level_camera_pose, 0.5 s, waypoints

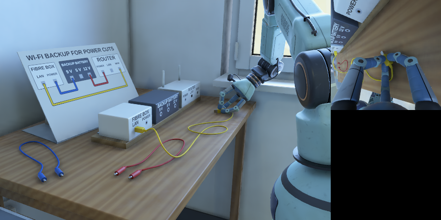R 225 347 1147, -73 67 -11, 67 74 9, 7, tips 0 -9 143, 13 4 145, -12 4 145. Base. Camera 1144, 0 29 96, 100 0 0
R556587537427567489567574509007t500500500i500500500m500500500 B500500500

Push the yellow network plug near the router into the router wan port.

R556584537427567489567574509004t500512493i475490483m523491485
